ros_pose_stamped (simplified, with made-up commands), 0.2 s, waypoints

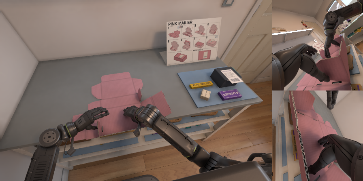R 427 -56 12, 11 -10 -99, 76 65 2, 81, tips 13 -10 102, 18 89 104, 4 90 105, -11 90 102, -23 88 86. L 420 92 72, 31 -61 -73, -31 66 -68, 81, tips 14 8 104, 18 -89 104, 3 -89 105, -11 -90 102, -24 -88 86. Base. Head -11 50. Camera 123 -16 622, 63 -13 -77, -20 -98 0
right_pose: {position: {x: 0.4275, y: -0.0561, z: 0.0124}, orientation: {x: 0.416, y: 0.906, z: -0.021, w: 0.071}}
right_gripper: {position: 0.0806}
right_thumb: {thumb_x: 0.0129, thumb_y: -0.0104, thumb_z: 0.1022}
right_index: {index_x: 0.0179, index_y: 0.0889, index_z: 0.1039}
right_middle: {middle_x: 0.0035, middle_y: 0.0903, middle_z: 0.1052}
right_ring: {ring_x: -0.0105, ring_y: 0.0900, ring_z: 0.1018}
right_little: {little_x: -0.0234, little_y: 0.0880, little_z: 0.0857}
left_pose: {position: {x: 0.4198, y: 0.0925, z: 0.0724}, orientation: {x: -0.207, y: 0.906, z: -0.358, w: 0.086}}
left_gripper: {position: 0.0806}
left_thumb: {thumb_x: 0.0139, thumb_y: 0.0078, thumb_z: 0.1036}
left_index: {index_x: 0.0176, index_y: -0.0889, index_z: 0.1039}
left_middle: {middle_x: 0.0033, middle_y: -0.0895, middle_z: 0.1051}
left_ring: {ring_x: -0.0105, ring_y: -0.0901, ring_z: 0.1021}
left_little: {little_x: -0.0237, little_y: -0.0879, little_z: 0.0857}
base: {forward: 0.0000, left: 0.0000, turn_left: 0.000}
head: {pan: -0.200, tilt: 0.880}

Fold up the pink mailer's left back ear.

right_pose: {position: {x: 0.4273, y: -0.0557, z: 0.0034}, orientation: {x: 0.415, y: 0.907, z: -0.029, w: 0.064}}
right_gripper: {position: 0.0726}
right_thumb: {thumb_x: 0.0158, thumb_y: -0.0065, thumb_z: 0.1028}
right_index: {index_x: 0.0176, index_y: 0.0891, index_z: 0.1044}
right_middle: {middle_x: 0.0051, middle_y: 0.0913, middle_z: 0.1063}
right_ring: {ring_x: -0.0105, ring_y: 0.0902, ring_z: 0.1018}
right_little: {little_x: -0.0234, little_y: 0.0877, little_z: 0.0859}
left_pose: {position: {x: 0.4110, y: 0.1158, z: 0.0723}, orientation: {x: -0.206, y: 0.899, z: -0.375, w: 0.090}}
left_thumb: {thumb_x: 0.0127, thumb_y: 0.0102, thumb_z: 0.1032}
left_index: {index_x: 0.0176, index_y: -0.0897, index_z: 0.1040}
base: {forward: 0.0000, left: 0.0001, turn_left: 0.000}
